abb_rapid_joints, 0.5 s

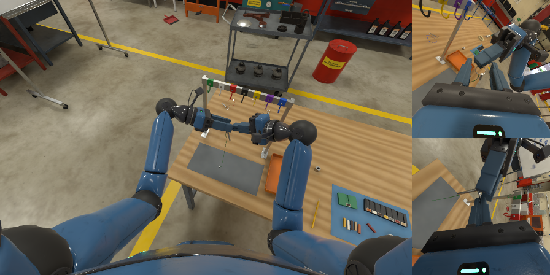R joints 7 7 126 51 -94 65, 521 -98 373, 48 72 -50, 49 25 83, 1. L joints -8 21 97 74 -94 149, 522 -66 381, -8 -96 -27, -87 -7 49, 42. Torso joints 788. Camera 102 2 901, 57 1 -82, 3 -100 0
T_ROB_R: MoveAbsJ [7.4,6.8,126.4,51.3,-93.6,64.6], vmax, fine, tool0;
T_ROB_R: g_MoveTo 0.9;
T_ROB_L: MoveAbsJ [-8.4,21.2,96.8,74.4,-93.9,148.5], vmax, fine, tool0;
T_ROB_L: g_MoveTo 41.9;
Set_torso [787.7];

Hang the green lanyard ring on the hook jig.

T_ROB_R: MoveAbsJ [5.3,6.6,127.7,46.6,-90.8,67.1], vmax, fine, tool0;
T_ROB_R: g_MoveTo 0.0;
T_ROB_L: MoveAbsJ [0.5,19.7,100.1,78.9,-101.7,148.5], vmax, fine, tool0;
T_ROB_L: g_MoveTo 69.9;
